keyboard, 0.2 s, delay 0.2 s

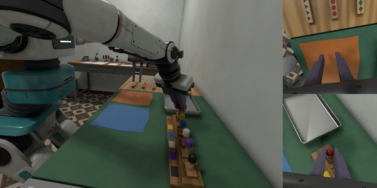R 172 233 525, 41 82 40, 70 0 -72, 19. L -20 227 904, -3 98 -19, 99 0 -16, 32. Base. Camera 1094, 2 34 94, 100 -5 0

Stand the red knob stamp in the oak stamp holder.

R> f9 z19
